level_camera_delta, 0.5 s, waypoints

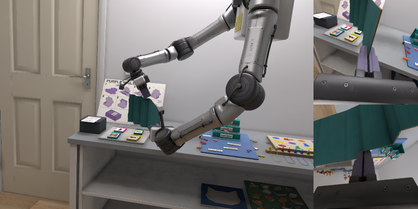R -35 237 1443, 50 86 3, -7 1 100, 1. L 32 329 1156, -17 0 98, 98 1 17, 1. Base. Camera 1250, 1 19 98, 100 -7 0

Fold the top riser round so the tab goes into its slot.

R505500492500408501499 L500500498501500500499 B500500500
